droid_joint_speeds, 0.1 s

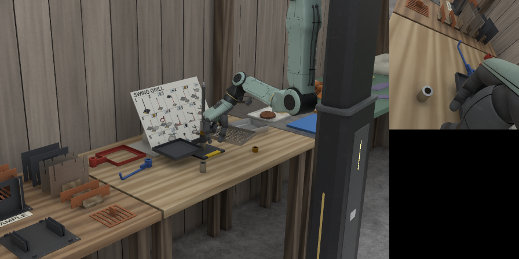R joints 20 -10 105 36 -85 -75, 429 4 119, 0 0 -100, 58 82 0, 11, tips 20 36 149, 21 78 150, 8 52 89, -13 48 80. Torso joints 797. Base. Camera -789 1688 887, 58 -74 -33, -79 -62 0

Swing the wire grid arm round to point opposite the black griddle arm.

[0.40, 0.02, -0.02, 0.05, -0.23, -0.32, 0.90, -0.009, -0.003, -0.002, 0.000, 0.000, 0.000, 0.000, 0.000, 0.000, 0.000, 0.000, 0.000, 0.000, 0.000, 0.000, 0.00]
